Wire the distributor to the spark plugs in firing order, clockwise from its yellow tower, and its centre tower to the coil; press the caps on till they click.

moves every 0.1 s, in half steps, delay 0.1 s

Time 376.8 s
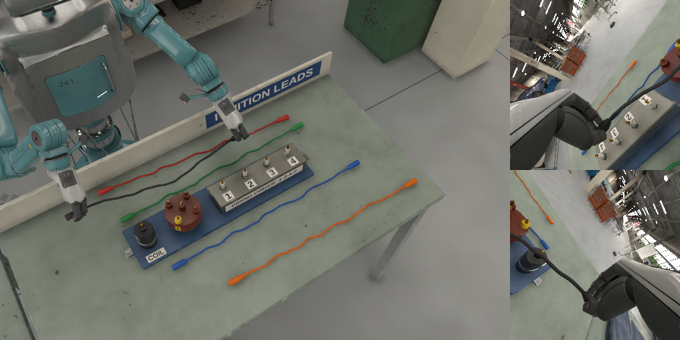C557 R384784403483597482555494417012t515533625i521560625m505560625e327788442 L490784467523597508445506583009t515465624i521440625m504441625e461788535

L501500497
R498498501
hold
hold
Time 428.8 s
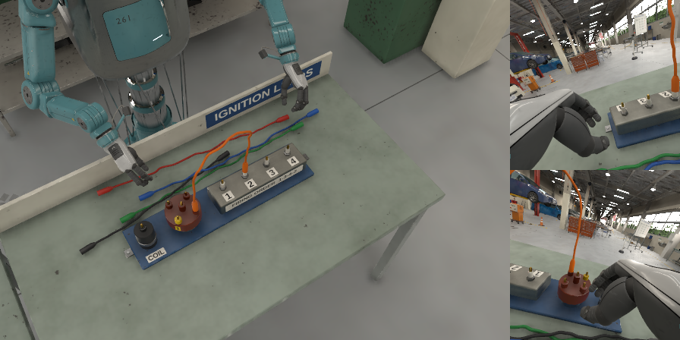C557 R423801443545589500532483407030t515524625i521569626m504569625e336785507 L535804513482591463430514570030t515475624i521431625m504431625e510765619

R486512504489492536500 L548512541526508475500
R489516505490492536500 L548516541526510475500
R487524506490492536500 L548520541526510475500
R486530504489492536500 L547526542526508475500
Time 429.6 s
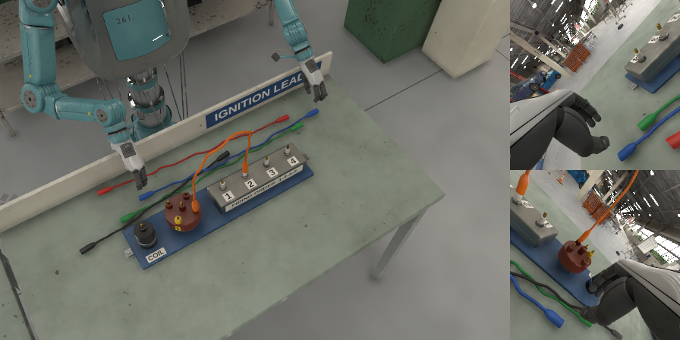C557 R415812444495599486549490413030t515524625i521569626m504569625e340782501 L556813532515599499445510583030t515475624i521431625m504431625e515756622

R493558503493496519500 L523554520514504487500
R496560502495498513500 L514556511507502492500
R498552501 L507550506505500496500
R498538501 L502536504
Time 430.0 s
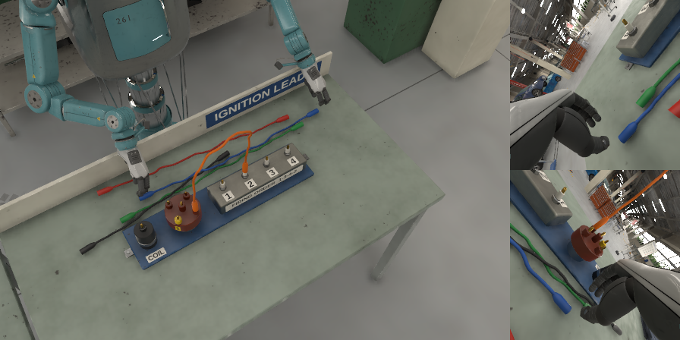C557 R414824445483597482552493415030t515524625i521569626m504570625e342784503 L561824536524597506448507585030t515475624i521431625m504431625e514760620

R498522501 L498520501500500500500
R500510500 L500508500
hold
hold
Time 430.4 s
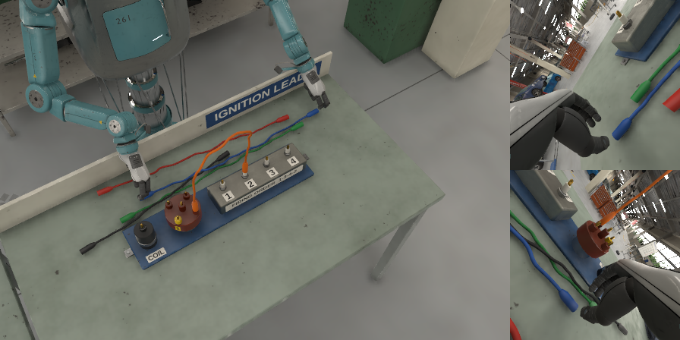C557 R413828445483597482552493415030t515524625i521569626m504569625e342785504 L561828536524597507448507585030t515475624i521431625m504431625e512762619

hold
R504504503 L496506497
R507512506500502500500 L494514496
R512524507500504500500 L490526494500498500500
R515534508500504500500t500505500i500496500m500497500e518506505 L487534491t500498500i500502500m500503500
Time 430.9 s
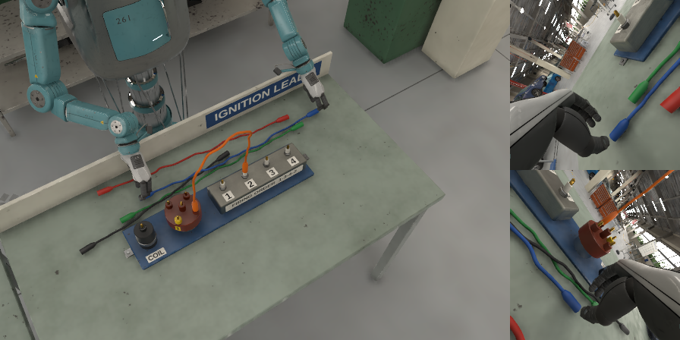C557 R414830445483597482551493414030t515524625i521569626m504569625e343785505 L560830536524597507447507585030t515475624i521431625m504431625e512763618

R516540510500504500500t500507500i500493500m500495500 L484540490500498500500t500496500i500504500m500505500e488520484
R513540509500504500500t500507500m500495500 L485540492500498500500i500504500m500505500
R510534506t500506500i500493500m500495500 L490534494500498500500t500497500i500505500m500505500
R506526504500502500500t500506500i500493500m500495500 L495526498t500497501i500505500m500505500
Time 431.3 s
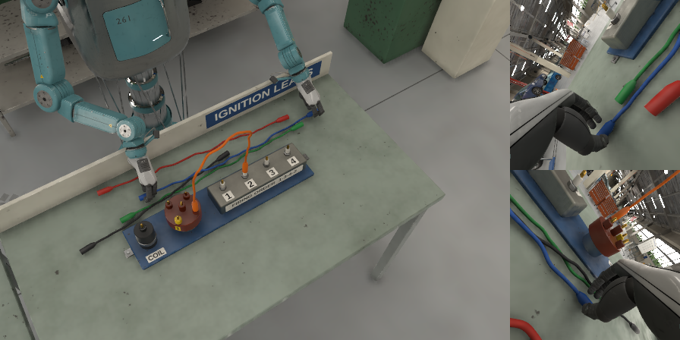C557 R417838447482597482549493413018t515531625i521562626m504565625e347786506 L557838534524597507446507584022t515472624i521435625m504436625e509767615

R504516503t500503500m500495500 L497514499i500505500m500505500
R501510502t501501499i500498499m500494500 L500508500t500496500i500505500m500505500
R500510500t503510497i500492497m500498499 L500510500t500495500i500505500m500504500
Rt504522492i499485494m500495497 Lt501492498i500504499m500502499
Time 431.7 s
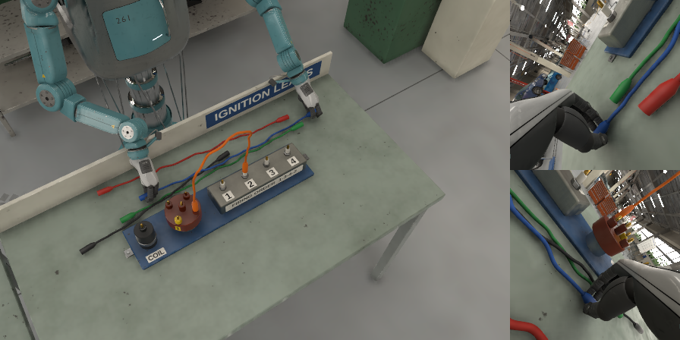C557 R418840448482597482548493413013t513531625i521559626m504560626e348787507 L557840533524597507446507584015t515470625i521440626m504441626e508769613

Rt506533486i499479491m501492495 Lt503478492i499511495m500506496
Rt507537483i498476489m501490495 Lt505467485i499519491m501510494
Rt506537483 Lt506465483i499520490m501511494
Rt507537482m500489495 Li498521490m501512495
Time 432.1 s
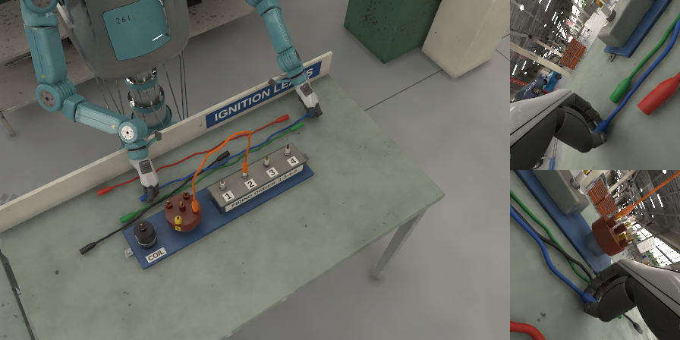C557 R418840447483597482548492413010t513533624i526556625m505560625e348787507 L557840533524597508446507584011t514468624i522442625m504442625e508769613

Rt508537483 Lt505466484i495520491m500512495
Rt509535484i496479490m500490496
Rt509533486i496480491m500491496 L500506500
R497502499t508531487i497481492 L500500500
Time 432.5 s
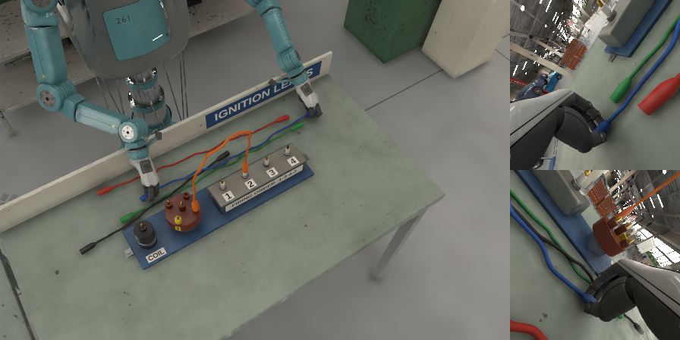C557 R418840448483597482548492413010t512533624i523556625m505560625e348787508 L557840533524597507446507584010t514467624i524443625m505442625e508769613

R500494500t508530488i496482492m500492497 L500492500
R503478501502500499500t507528489 L499478498499498503500
R504460500504500494500t508524491i490487494m500493497 L497462499496498506500t506472488i496516493m500510496
R504450500507502488500t508518494i492489495m500495497 L496450497494496510500t505475491i496514494m500509497
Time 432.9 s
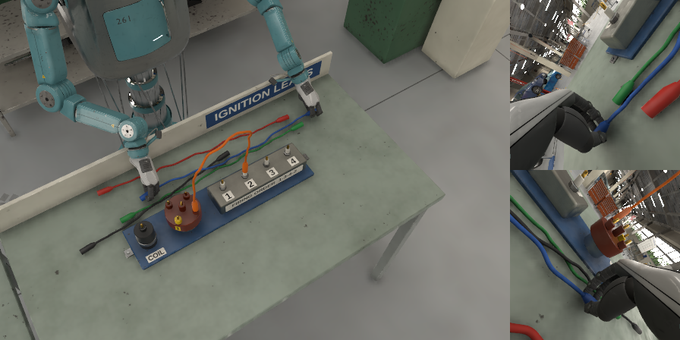C557 R419837448483597483548493413009t512533624i527555625m505560625e348787507 L557837533523597507445507583010t514467624i524443625m505442625e509768614

R505446497510504484500t509517495i494489495m500496498 L497448493490494516500
R505448497515504480500i498487495 L498448490487490524500m500508497
R507450497518504474500t507521493i499484494m500498500 L498448490483488530500
R505452497522506472500t505523492i499483493 L495448489482486531500
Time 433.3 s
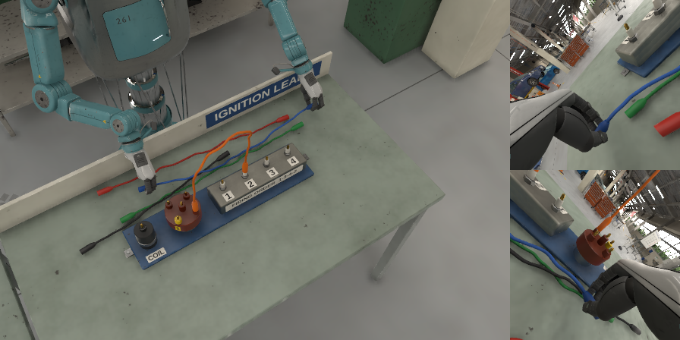C557 R420826448496600492545495411011t515533625i521559626m504557623e346786505 L556826531509600500440505580011t516468624i522442625m504443625e512763617

R505450496521506470500i498482493 L495450489482486531500
R507450497519506471500t505522492i498482493 L491452486481486529500t504476491i498514495m500506497
R508452498517508470500t505521492e488496493 L490452483480484527500
R513452498514508469500t505521493m500499500 L486452480476482525500
